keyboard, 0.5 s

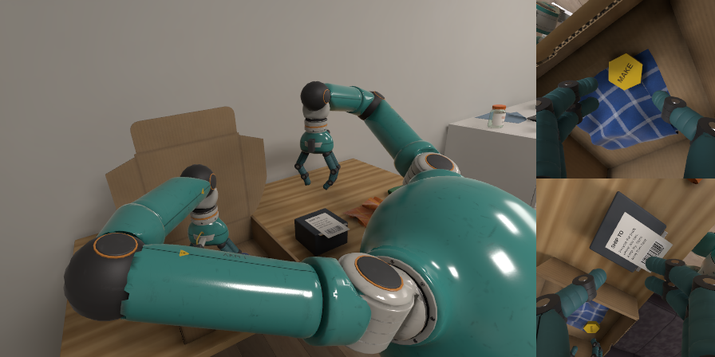R 108 354 783, 0 100 0, 89 0 -46, 40, tips 0 -29 145, 12 28 146, -12 28 146. L -164 472 572, 1 100 0, -99 1 13, 56, tips 0 37 145, 12 -36 147, -12 -36 147. Base. Camera 1362, -3 39 92, 100 9 0

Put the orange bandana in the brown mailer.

R> a1 w3 L> d4 r18 w4 j1 x9 thumb 0 -5 0 index 0 5 0 middle 0 5 0
